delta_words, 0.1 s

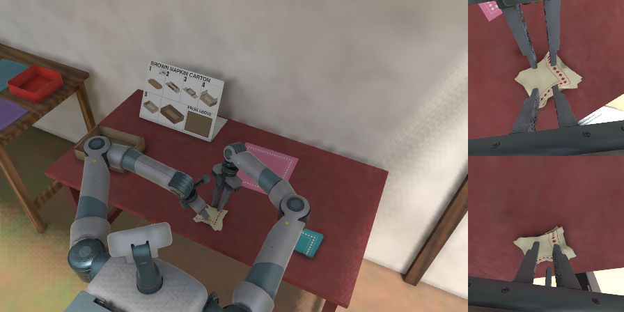R -42 1314 1038, -27 93 -24, 65 -1 -76, 27. L -97 1314 995, 26 94 22, 65 0 -76, 27. Base. Camera 2158, 1 70 71, 100 -2 0

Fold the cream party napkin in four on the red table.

R left 4 down 3 away 3 ccw 9 L right 4 down 3 near 3 ccw 8
